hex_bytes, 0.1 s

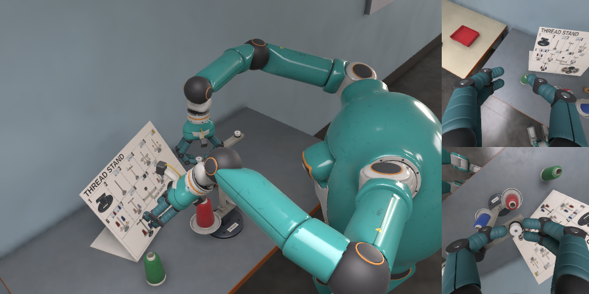R -101 739 899, -7 100 -1, -96 -7 -28, 23, tips 0 -21 129, 12 18 130, -12 20 130. L -179 656 634, -67 70 23, 32 0 95, 38, tips 0 28 146, 12 -27 146, -12 -27 146. Base. Camera 1088, -3 61 79, 100 5 0

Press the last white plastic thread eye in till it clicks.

800800800800800800CEA800800800800800800800800800800800800800800800B3C800800800800800800800800800800800800
